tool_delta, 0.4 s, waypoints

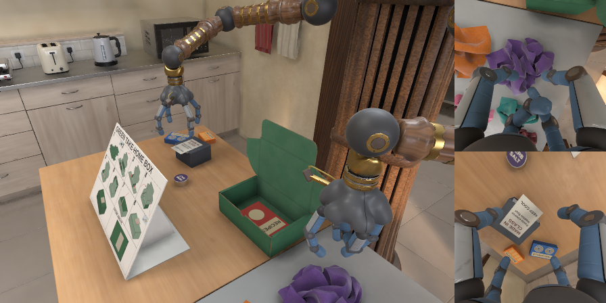R -206 526 1134, 0 100 0, -63 1 78, 151, tips 0 -85 179, 85 0 179, 0 85 179, -85 0 179. L 244 505 444, 2 100 0, 6 0 100, 0, tips 0 45 179, 45 0 179, 0 25 114, -5 0 175. Base. Camera 1487, -1 50 87, 100 1 0

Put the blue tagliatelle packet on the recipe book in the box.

R437643558500500526501t500500500i500500500m500500500r500500500 L500500500500500500501t500501501i501500500m501500500r500500500 B500500500
